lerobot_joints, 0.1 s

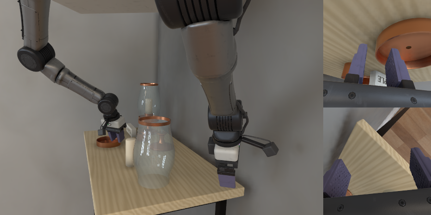R joints -62 -6 11 117 2 -31 92, 35 -301 92, 39 -16 -91, -89 18 -42, 94. L joints 37 33 -98 88 19 -49 69, 387 146 41, 31 -10 -94, 30 95 0, 32. Torso joints 643. Base. Camera -573 -208 351, 97 16 -16, 16 -99 2
{"right_j1.pos": -61.7, "right_j2.pos": -5.7, "right_j3.pos": 11.0, "right_j4.pos": 117.1, "right_j5.pos": 2.4, "right_j6.pos": -31.1, "right_j7.pos": 92.0, "right_grip.pos": 100, "left_j1.pos": 37.5, "left_j2.pos": 32.8, "left_j3.pos": -97.6, "left_j4.pos": 88.2, "left_j5.pos": 18.8, "left_j6.pos": -49.2, "left_j7.pos": 68.9, "left_grip.pos": 34, "t1.pos": 643.5, "forward.pos": 0.0, "left.pos": 0.0, "turn_left.pos": 0.0}

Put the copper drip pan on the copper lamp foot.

{"right_j1.pos": -61.6, "right_j2.pos": -5.7, "right_j3.pos": 11.0, "right_j4.pos": 116.8, "right_j5.pos": 2.4, "right_j6.pos": -31.0, "right_j7.pos": 92.0, "right_grip.pos": 100, "left_j1.pos": 37.3, "left_j2.pos": 31.1, "left_j3.pos": -98.8, "left_j4.pos": 84.1, "left_j5.pos": 18.5, "left_j6.pos": -46.6, "left_j7.pos": 69.5, "left_grip.pos": 34, "t1.pos": 644.9, "forward.pos": 0.0, "left.pos": 0.0, "turn_left.pos": 0.0}
